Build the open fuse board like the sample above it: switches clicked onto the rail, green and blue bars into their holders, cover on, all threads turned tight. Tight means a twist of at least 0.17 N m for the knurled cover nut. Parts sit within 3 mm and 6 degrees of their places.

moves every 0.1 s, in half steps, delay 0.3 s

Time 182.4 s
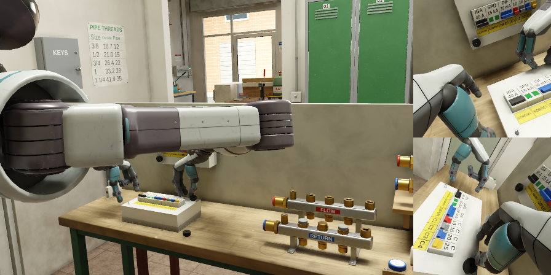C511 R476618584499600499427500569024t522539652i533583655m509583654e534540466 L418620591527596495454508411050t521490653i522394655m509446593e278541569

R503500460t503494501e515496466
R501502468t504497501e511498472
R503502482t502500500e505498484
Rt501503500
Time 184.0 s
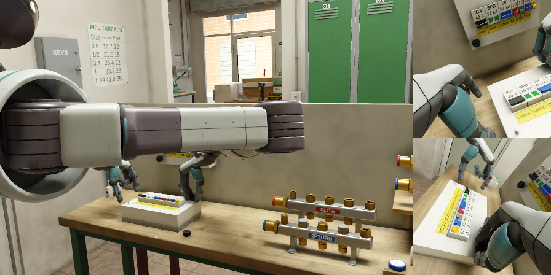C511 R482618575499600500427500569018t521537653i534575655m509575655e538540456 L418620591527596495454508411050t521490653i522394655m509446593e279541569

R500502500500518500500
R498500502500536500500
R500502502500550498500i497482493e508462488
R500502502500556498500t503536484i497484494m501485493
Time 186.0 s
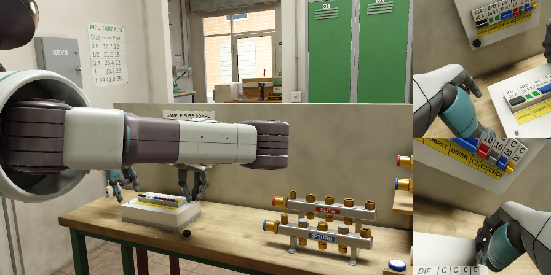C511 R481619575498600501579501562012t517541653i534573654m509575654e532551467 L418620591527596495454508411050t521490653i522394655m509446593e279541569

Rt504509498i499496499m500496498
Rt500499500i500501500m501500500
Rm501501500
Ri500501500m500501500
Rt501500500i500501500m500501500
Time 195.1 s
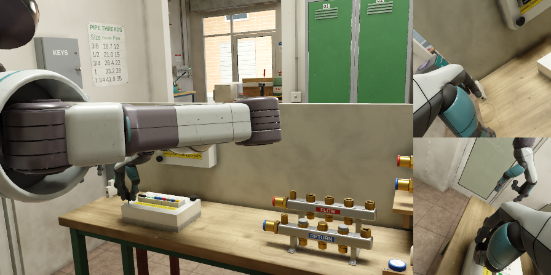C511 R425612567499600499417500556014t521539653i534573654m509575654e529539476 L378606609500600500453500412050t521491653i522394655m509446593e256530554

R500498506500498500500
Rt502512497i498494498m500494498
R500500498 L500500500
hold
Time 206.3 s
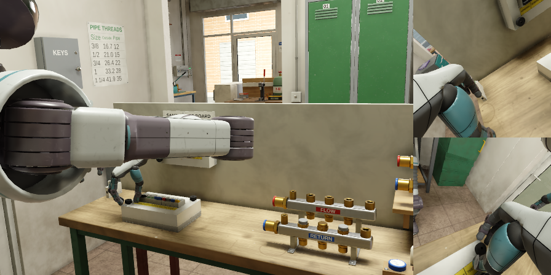C511 R423618573500600500401500489033t521530654i534583654m510583654e514551493 L378605609500600500453500412050t521491653i522394655m509446593e256530554

Rt500507499i500496500m500495500
Rt500509500i500493500m500492500
Rt500510500i500490500m500495500
Rt500498500i500496500m500495500
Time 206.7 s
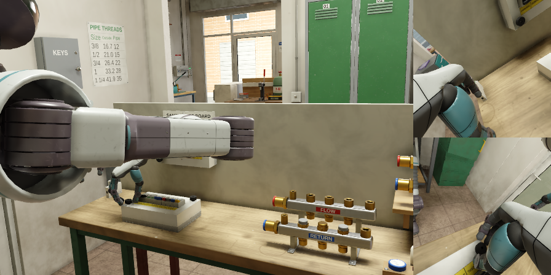C511 R423618573500600500401500489029t521533653i534583654m510582654e514551493 L378606609500600500453500412050t521491653i522394655m509446593e256530554

Ri500496500m500496500
Rt501510497i499498499m499497498
Rt503527492i498490497m499491496
Rt505541485i497485494m498486493
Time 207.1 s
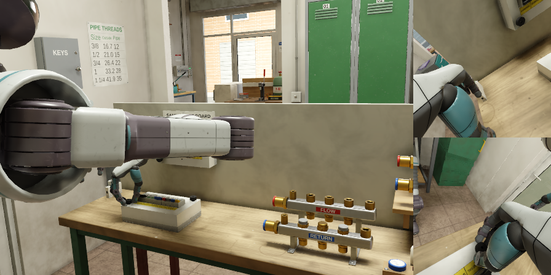C511 R423618573500600500401500489019t521536654i534576654m510575655e515551493 L379606609500600500453500412050t521491653i522394655m509446593e256530554

Rt505542482i497482493m499484492
R496502500500502500500
R496502500500518500500i497481492
R496502500500538500500t506537485i497482493m499485493
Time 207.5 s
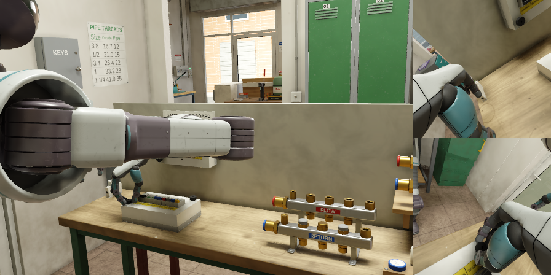C511 R423618573500600500401500489014t521539653i533574654m509573653e515551493 L379606609500600500453500412050t521491653i522394655m509446593e256530554

R496502500500558500500t506535486i497483494m498486494e533482465
R498502500500570500500t507534487i497485494
R496502500502572500500t508528490i498489496m499489495e533462467
R496502502502568500500t509523493i498491497m500492497
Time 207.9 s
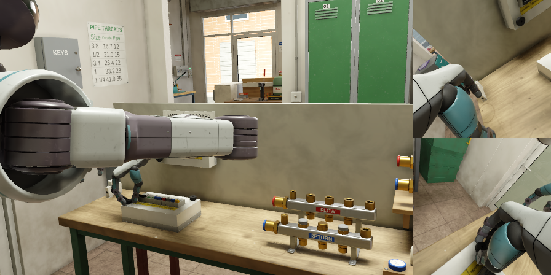C511 R423618573501600499400501507013t518540653i534573654m510573653e517551490 L379606609500600500453500412050t521491653i522394655m509446593e256530554

R498502504502566500500t511524492m500491496e521504473
R498502504502566502500m500490496e515550470
R498502504502568502500e505580472
R500502504502572500500t512525492e495574482
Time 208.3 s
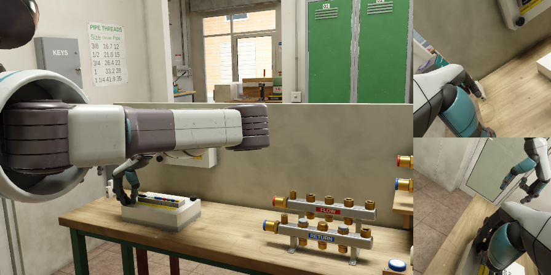C511 R423618573501600499416502554012t516541652i534571653m508574654e523543484 L378605609500600500453500412050t521491653i522394655m509446593e256530554

R500500504502578498500
R500500506502580498500t514524492m499488495
R500500506502574498500
R502500504502564498500
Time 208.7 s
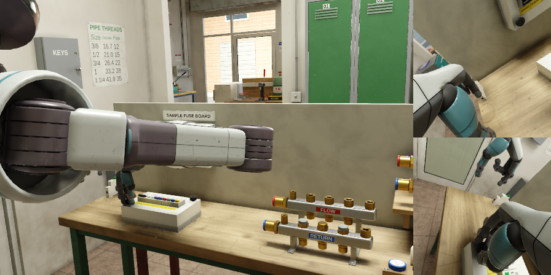C511 R423619573500600498452501588012t515541652i534571653m509575654e524556479 L379605609500600500453500412050t521491653i522394655m509446593e256530554

R502500504502548498500t516525492e477516523
hold
hold
R504500504500504500500
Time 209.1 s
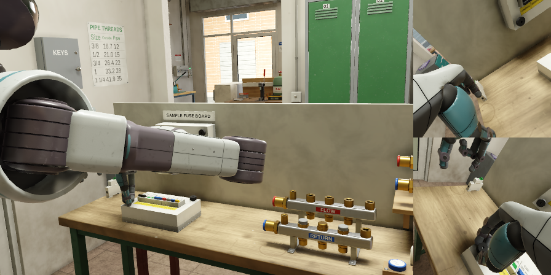C511 R422619573499600499498501600012t515541652i534570653m509575654e520564482 L378605609500600500453500412050t521491653i522394655m509446593e256530554

Rt518525492
hold
Rt511515496i498496498m499492497
Rt501503500i500499500m500499500
Rt499500500i500501500m500501500
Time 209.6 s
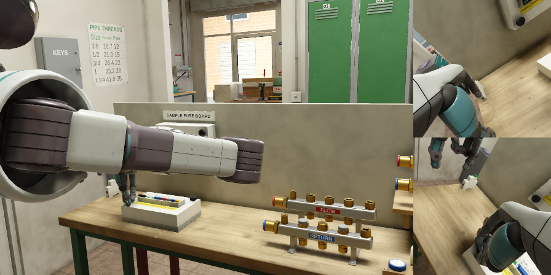C511 R422619573499600499503501600012t515540652i534570653m509575654e519564483 L378606609500600500453500412050t521491653i522394655m509446593e256530554

Rt499500500
Rt501500500i500501500m500501500
R502500502i500501500m500501500
Rt501497499i500504500m500504500
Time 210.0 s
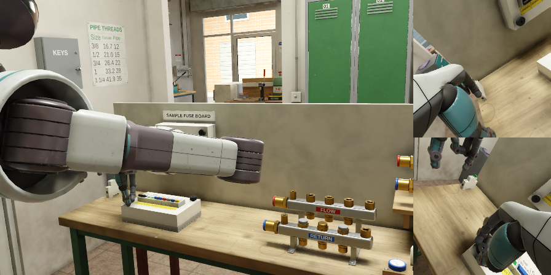C511 R422619573500600499504501600015t514539653i535571654m509576655e519564483 L378606609500600500453500412050t521491653i522394655m509446593e256530554

Rt504494499i500510500m500507500
Rt506494499i499510500m500505500
Rt505496501i499506501
Rt503500501
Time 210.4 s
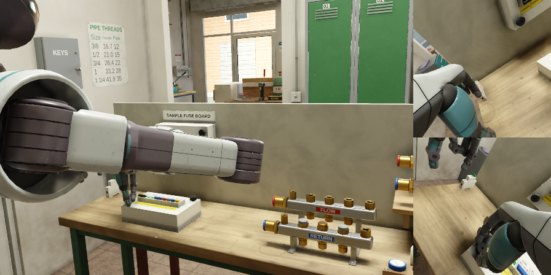C511 R423619573500600499505501600019t515537653i535574654m509578654e518564484 L378606609500600500453500412050t521491653i522394655m509446593e256530554

hold
hold
hold
hold
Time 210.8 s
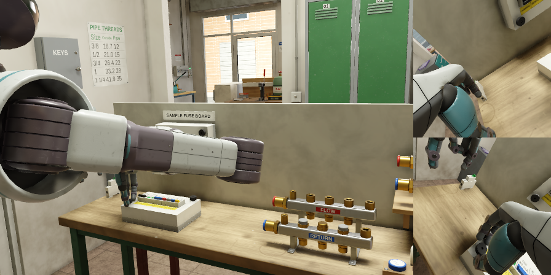C511 R423619573500600499505501600030t521532653i534583655m510583654e518564484 L378606609500600500453500412050t521491653i522394655m509446593e256530554

hold
R502500500
R502500498
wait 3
R500480500
R506460502500498500500i500501500
R532454503500488500500
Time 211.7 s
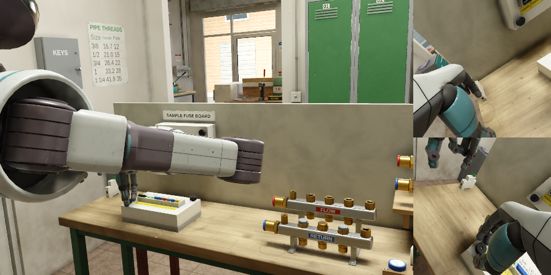C511 R423618573500600499505501600030t521533653i534583655m510583654e519564483 L378606609500600500453500412050t521491653i522394655m509446593e256530554

R560466502500476500500e545460455
R582480501500466500500
R592492503500462500500i500499500
R594498503500460502500
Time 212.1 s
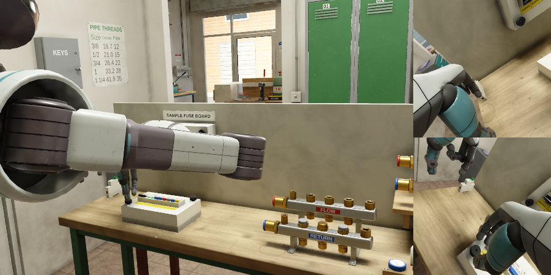C511 R424613573500600499503501600030t521533653i534583655m510583654e521561482 L378606609500600500453500412050t521491653i522394655m509446593e256530554

R592502505500462502500
R592504505500462502500
R592506503500460502500e526478451
R592506503500460502500
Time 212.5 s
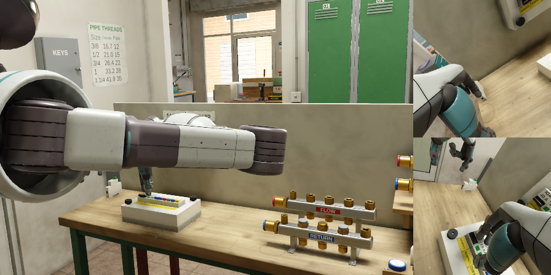C511 R441609573501600500479501598030t521533653i534583655m510583654e531554468 L379606609500600500453500412050t521491653i522394655m509446593e256530554

R592506503498462500500
R586508503498464500500
R574508504500468500500
R558508502500474500500
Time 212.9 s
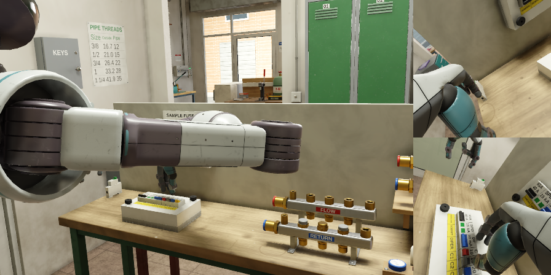C511 R460610574500600500451500587030t521533653i534583655m510583654e537550457 L378606609500600500453500412050t521491653i522394655m509446593e256530554

R542504501500482500500
R520502501
R506502500
hold
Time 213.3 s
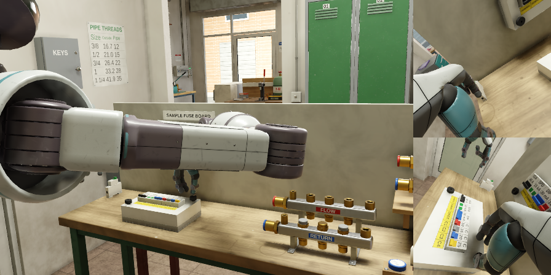C511 R477612575500600500432500573030t521533653i534583655m510583654e538552453 L379606609500600500453500412050t521491653i522394655m509446593e256530554

hold
R500508500
R500514500
R500518500
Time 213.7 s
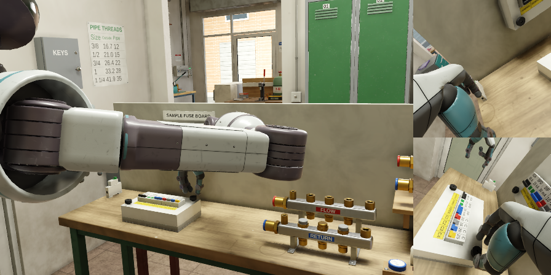C511 R481612575500600500428500569030t521533653i534583655m510583654e538553453 L378606609500600500453500412050t521491653i522394655m509446593e256530554

R500518500500498500500
R500518500e498500504
R500516500
hold
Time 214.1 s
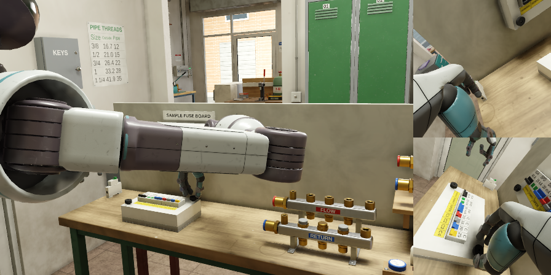C511 R481615575500600500428500569030t521533653i534583655m510583654e538554453 L378606609500600500453500412050t521491653i522394655m509446593e256530554

R500506500
hold
hold
Rt500502500i500498500m500498500
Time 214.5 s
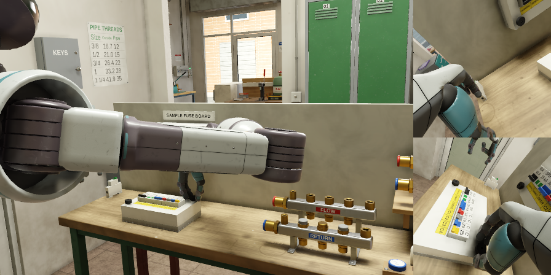C511 R481617575500600500427500568030t521533653i534583655m510583654e538554454 L378606609500600500453500412050t521491653i522394655m509446593e256530554

Rt500505500i500494500m500495500
Rt500509500m500491500
Rt500505500i500494500m500495500
Rt500499500i500494500m500495500
Rt501507498i499496499m499497499
Rt503523492i498490496m499490495
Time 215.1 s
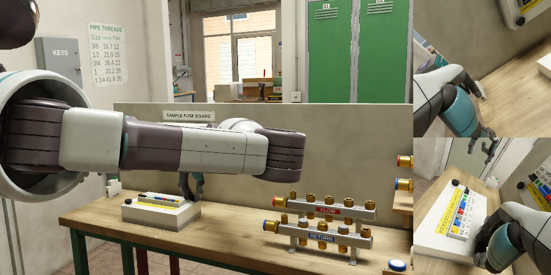C511 R481618575500600500427500568021t521537653i534578655m510578655e537554454 L378606609500600500453500412050t521491653i522394655m509446593e256530554

Rt504530489i498489495m499488494
R500498500500502500500t504530489i498488495m499488494
R498498500500510500500t504533487i498486494m499487493
R498498502500518500500t505536485i497484494m499485492
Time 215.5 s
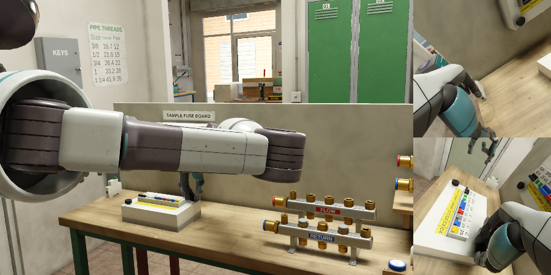C511 R481618575500600500427500568015t521539653i533574654m509574654e537555454 L378606609500600500453500412050t521491653i522394655m509446593e256530554

R498498502500528500500t506538484i497484494m499484492
R500496502500534500500
R500496502500536500500
R500498502500538500500t508535485i497486494
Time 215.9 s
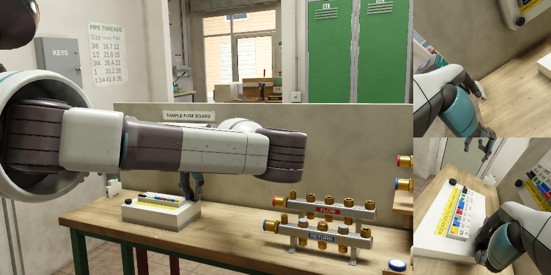C511 R482618575500600500432500573012t520540652i534573653m509574653e538554453 L379606609500600500453500412050t521491653i522394655m509446593e256530554

R500498502500538500500t509533486i497488495m498485493e506488490
R502498504502538500500t509531488i497489496
R502498504502538498500t510530488i497490496m499486493
R502498504500538498500t510529489
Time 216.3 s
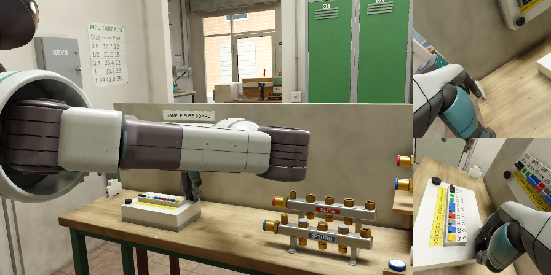C511 R481618575499600499449500586012t518541652i534572653m509575654e539553450 L378606609500600500453500412050t521491653i522394655m509446593e256530554

R502498504500534500500m499486494
R502498504500526500500
R502498502500516500500t511529489
Rt512529489
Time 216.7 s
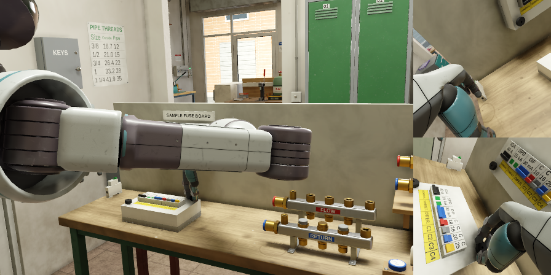C511 R481618574499600499476501597013t517541652i534573654m509575654e540552449 L378605609500600500453500412050t521491653i522394655m509446593e256530554

R502498504
Rt513530488i497488495m500485493
Rt510523492i497491496m500489495
Rt503508498i499497499m500496499
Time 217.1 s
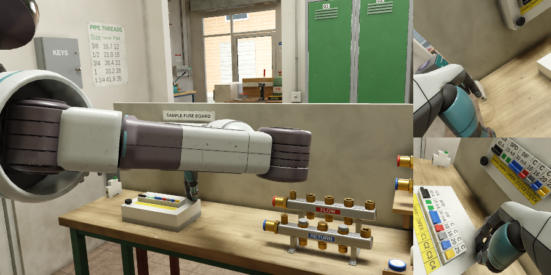C511 R481618574499600499487501599013t516541652i534573654m508575654e540553449 L378606609500600500453500412050t521491653i522394655m509446593e256530554

Rt499500500i500500501m499500500
Rt499500500i501500500m499501500
Rt500500499i500501500m500502500
Rm500502500
Rt501499499i500503500m500504500
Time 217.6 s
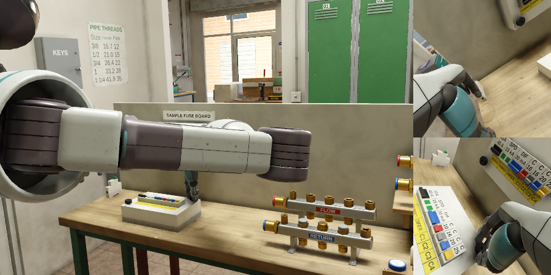C511 R481618575499600499488501599016t516538653i534574654m508575654e539553449 L378606609500600500453500412050t521491653i522394655m509446593e256530554

Rt502494500i500507500m500507500
Rt505494501m501506500
hold
Rt503499501i499502501
hold
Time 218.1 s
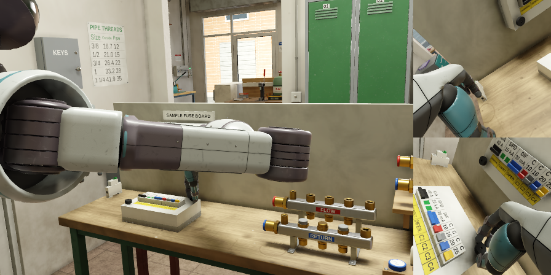C511 R482618575499600499488501599022t516536652i535577654m508579654e539553449 L378606609500600500453500412050t521491653i522394655m509446593e256530554

Rt501501500i499501500
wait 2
Rt500502500i500499500m500499500
Rt500505500i500495500m500496500
Rt500508500i500492500m500493500
